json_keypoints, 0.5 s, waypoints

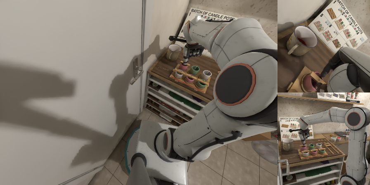R 626 -64 104, -8 -18 -98, 92 -40 0, 9, tips 23 45 176, 22 87 178, 9 63 92, -14 60 81, -31 59 74. Camera 8 171 578, 50 11 -86, 21 -98 0
{"arm": {"points": [636.4, -42.2, 221.9, 613.1, -58.5, 104.5, 639.6, -70.0, 104.3], "thumb": [23.1, 45.1, 176.0], "index": [22.3, 87.4, 178.0], "middle": [9.2, 63.1, 91.6], "ring": [-14.3, 60.1, 81.4], "little": [-30.9, 58.8, 73.9]}}

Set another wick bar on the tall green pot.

{"arm": {"points": [614.7, -121.7, 261.9, 591.8, -138.1, 144.4, 617.7, -149.3, 144.3], "thumb": [21.8, 45.5, 176.5], "index": [21.7, 87.5, 178.2], "middle": [9.2, 62.5, 98.3], "ring": [-14.1, 57.4, 91.6], "little": [-30.1, 54.8, 79.8]}}
